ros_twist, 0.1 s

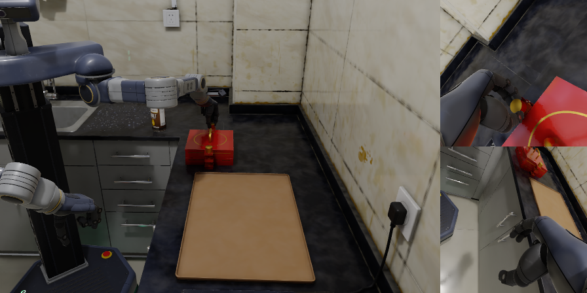R 509 -29 91, 0 0 -100, -34 94 0, 63, tips 15 8 124, 24 85 125, 7 85 125, -10 40 66, -21 39 60. L 146 644 88, 0 -1 -100, 50 -87 1, 16, tips 16 -30 124, 24 -62 125, 5 -60 125, -9 -40 61, -21 -40 55. Base. Camera 1284 -181 684, -71 54 -45, 61 79 0

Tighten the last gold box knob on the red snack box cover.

right_twist: {linear: {x: 0.000, y: 0.000, z: 0.000}, angular: {x: 0.00, y: 0.00, z: 0.00}}
right_gripper: {position: 0.063}
right_thumb: {thumb_x: 0.000, thumb_y: 0.000, thumb_z: 0.000}
right_index: {index_x: 0.000, index_y: 0.000, index_z: 0.000}
right_middle: {middle_x: 0.000, middle_y: 0.000, middle_z: 0.000}
right_ring: {ring_x: 0.000, ring_y: 0.000, ring_z: 0.000}
right_little: {little_x: 0.000, little_y: 0.000, little_z: 0.000}
left_twist: {linear: {x: -0.002, y: -0.004, z: 0.000}, angular: {x: -0.01, y: 0.00, z: -1.29}}
left_gripper: {position: 0.001}
left_thumb: {thumb_x: 0.000, thumb_y: 0.000, thumb_z: 0.000}
left_index: {index_x: 0.000, index_y: 0.000, index_z: 0.000}
left_middle: {middle_x: 0.000, middle_y: 0.000, middle_z: 0.000}
left_ring: {ring_x: -0.005, ring_y: -0.005, ring_z: -0.014}
left_little: {little_x: 0.000, little_y: 0.000, little_z: 0.000}
cmd_vel: {linear: {x: 0.000, y: 0.000}, angular: {z: 0.00}}
